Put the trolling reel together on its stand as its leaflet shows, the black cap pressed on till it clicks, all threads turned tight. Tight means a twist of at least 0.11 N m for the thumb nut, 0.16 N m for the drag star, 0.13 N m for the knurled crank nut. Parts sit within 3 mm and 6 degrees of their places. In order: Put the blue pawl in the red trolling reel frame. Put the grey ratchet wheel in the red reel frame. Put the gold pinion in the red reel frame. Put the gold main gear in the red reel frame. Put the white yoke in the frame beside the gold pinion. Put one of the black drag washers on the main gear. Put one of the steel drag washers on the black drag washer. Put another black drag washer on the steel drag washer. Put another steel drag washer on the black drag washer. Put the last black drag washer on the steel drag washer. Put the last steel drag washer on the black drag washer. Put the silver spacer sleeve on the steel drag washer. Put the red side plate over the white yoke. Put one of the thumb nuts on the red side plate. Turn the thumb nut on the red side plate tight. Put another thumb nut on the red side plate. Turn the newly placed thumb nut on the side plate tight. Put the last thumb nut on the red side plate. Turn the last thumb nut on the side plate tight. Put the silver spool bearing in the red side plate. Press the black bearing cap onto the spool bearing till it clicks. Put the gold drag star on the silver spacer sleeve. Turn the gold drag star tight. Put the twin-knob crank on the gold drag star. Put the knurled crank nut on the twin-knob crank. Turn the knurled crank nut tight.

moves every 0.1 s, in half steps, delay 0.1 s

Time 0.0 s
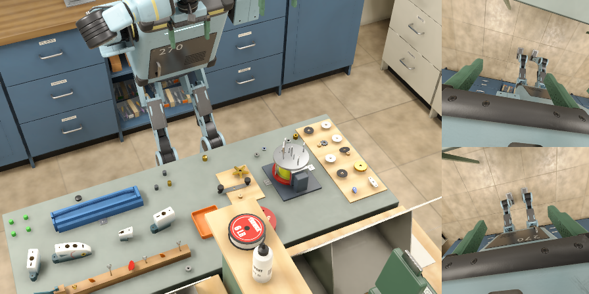C545 R469777651500600500408500460110e403738615 L544760671500600500408500461110e570724740

hold
B504499500
B513496499
B526493499
B539490498
B549487497
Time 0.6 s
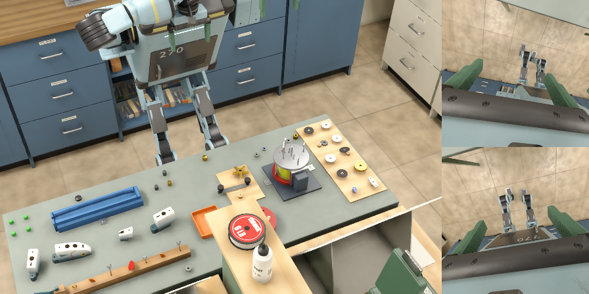C545 R470776645500600500408500461110e403738609 L544760664500600499408500461110e570724734

B555485497
B557484497
B557484497
B553485497
B547487498
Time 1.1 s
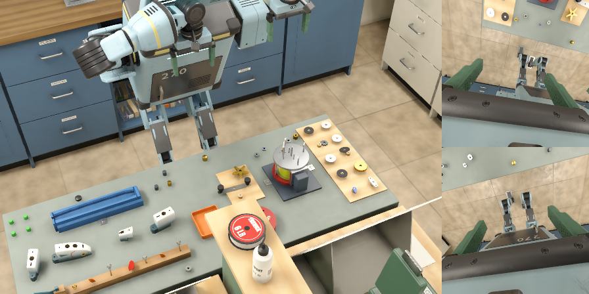C545 R474777608500600500408500462110e407738573 L549760627500600500408500462110e576724696

B538490498
B526493499
B512497499
hold
hold
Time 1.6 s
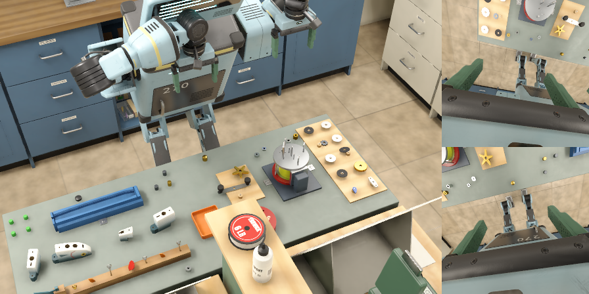C545 R475777595500600501407500462110e408738561 L550760614500600500407500462110e577724682

hold
hold
hold
hold
hold
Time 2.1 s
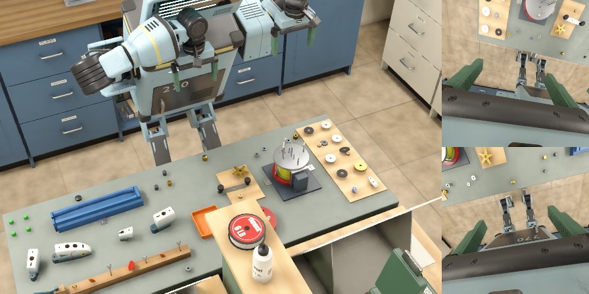C545 R475777596500600500407500462110e408738561 L550760614500600500407500462110e577724683

hold
hold
hold
hold
L504500502500498500500
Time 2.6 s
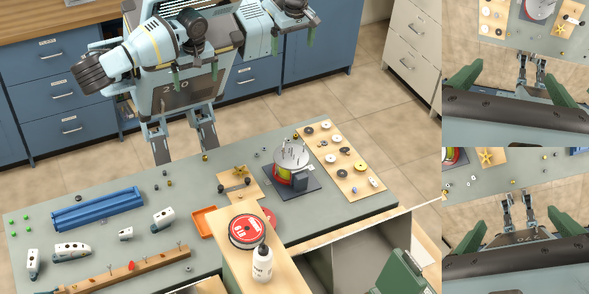C545 R475777596500600500407500462110e408738561 L550760614500600500407500462110e577724683

L508498504498494501500
L514496504497488503500
L518496506496484501500
L523496509494480502500e502504524
L527496511494476505500e501506530
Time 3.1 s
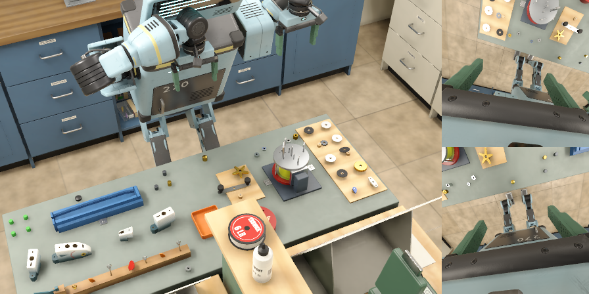C545 R475776596500600500407500462110e408738561 L554759616498600497413497451110e579726687

L531496513494472505500e505512532
L538496515492468506500e507516533
L542496517492466509500e508520538
L545498520492462509500e509524539
L546502522493460511500e510528541
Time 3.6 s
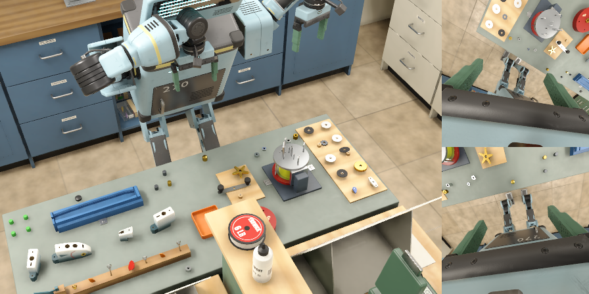C545 R475777596500600500407500462110e408738561 L563759619493599489430487430110e580729695

L547504523491458515500e512532542
L547508523490456516500e513536544
L549512525491454518500e513540541
L549516525494454521500e515544537
L549520522495454525500e515550534
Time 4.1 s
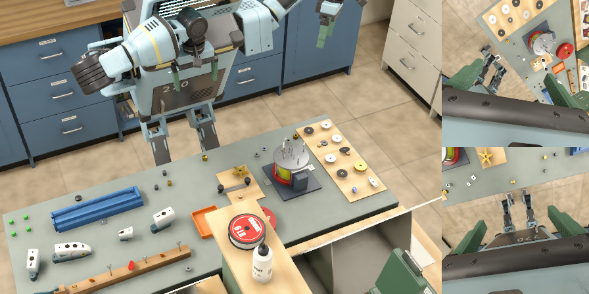C545 R475777596500600500407500462110e408738561 L578762626483596476472472408110e585742709

L546526519496454527500e517552530
L544532516496454527500e519558526
L540534511500454528500
L535540505503456532500
L532544497503458532500e522564505
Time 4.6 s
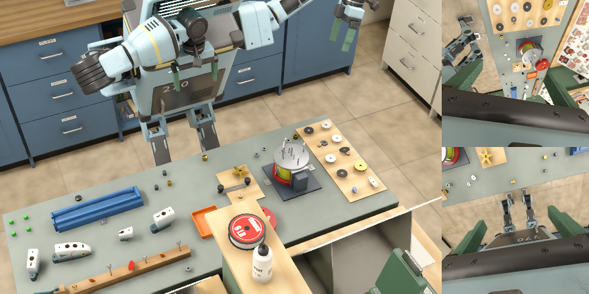C545 R475777596500600500407500462110e408738561 L589771629470589465522471407110e590757715

L528548493505460532500e523566497
L521550485510464534500e522562489
L515550477512466534500e523560481
L507548471515468531500e522554474
L501548463517470530500e523552468
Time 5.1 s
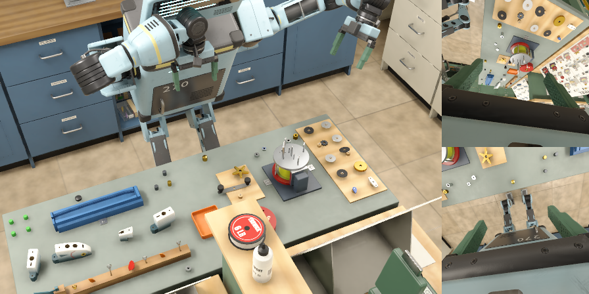C545 R475777596500600500407500462110e408738561 L594784623456581461559493420110e596774711

L493544457520472528500e521544459
L487540453522474523500
Re500502500 L482538450523476522500e518530449
L480534447524478519500e518524444
L473530442527478517500e519514438
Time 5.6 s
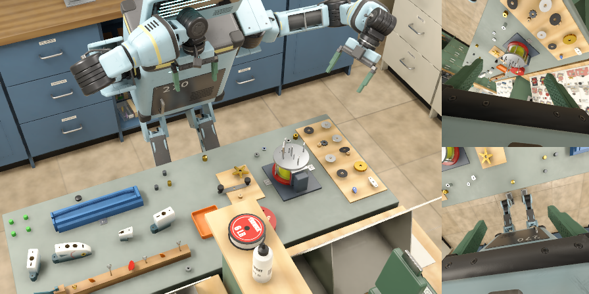C545 R475777596500600500407500462110e408738561 L591794612449579465574520436110e601783701

L473528445529478510500e514502442
L474520449528478506500e510498443
L475518454528478503500e509492441
L477516457528478500500e505484444
L480512460527478496500e502478446
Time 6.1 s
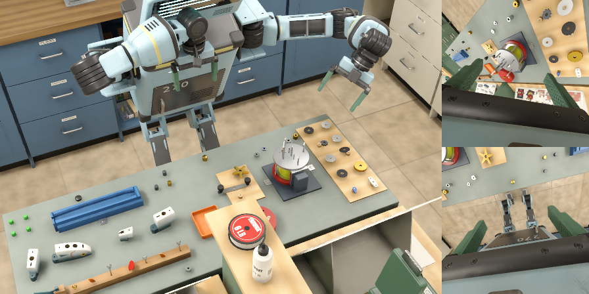C545 R475777596500600500407500462110e408739561 L582800596451584479584540464110e604783681

L484508464526478491500e501470450
L487506469525476487500e497470453
Re500500500 L493504472524474485500e496470457
Re500500500 L495500475521474485500e492464462
L501500479520476483500e491462464
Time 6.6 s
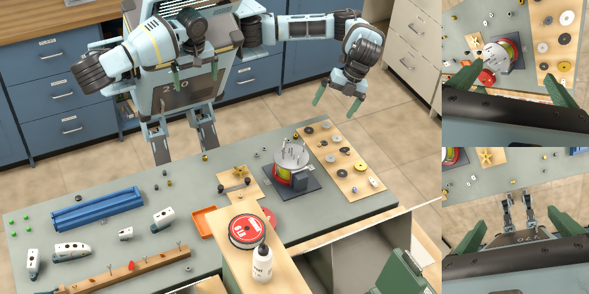C545 R475777596500600500407500462110e408739561 L579802588466594490594534495110e603774668

L503494482516476482500e490462469
L506494485513476481500e490464475
L507492489512476483500e489466478
L508490491512478483500e489470480
L509490492510480484500e489470483
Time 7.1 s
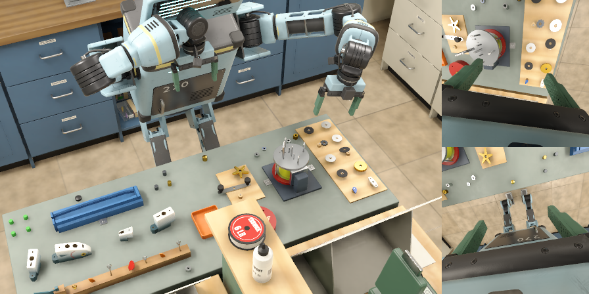C545 R475776596500600500407500462110e408739561 L581799584485599497597516521110e600765661

L511490494506482485500e490472488
L509490495504484486500e491474492
L509492498504486489500e491476492
L507492496504488492500
L506494498502492493500
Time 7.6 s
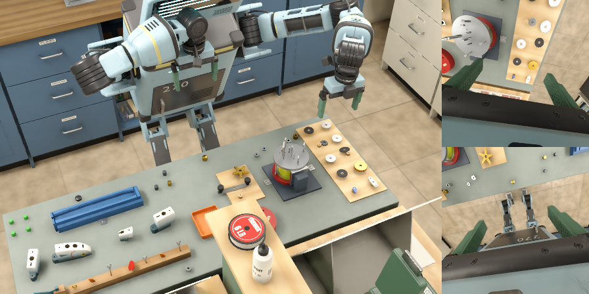C545 R475777596500600500407500462110e408739561 L583797583497600500593503536110e597758659

L504496499501494494500
L503496500
L500498500502500499500
L500500500
L500500500500500500500
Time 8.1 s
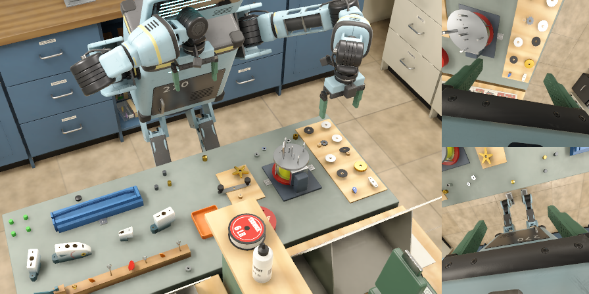C545 R475777596500600500407500462110e408739561 L584796583500600501592500538110e597757658

hold
R496498498 L502502496500500500460
R480490485 L509512482500500500460
R462484469 L515526467500500500460
R441488450e433516491 L520548455500500500460
R425496440e416526489 L525568448500500497460e493516459
